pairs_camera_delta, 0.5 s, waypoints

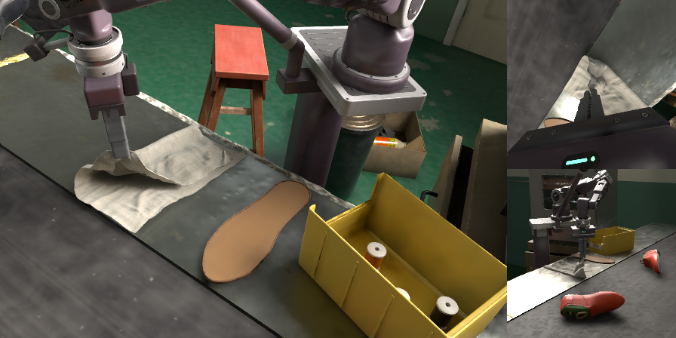R -207 -33 786, 1 74 67, -23 -65 72, 3. Camera 1380, 11 -76 -64

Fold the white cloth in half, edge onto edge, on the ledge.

position x=+21 y=+56 z=-9 rotation rx=-1.2 ry=+2.0 rz=+4.6 grip=+2
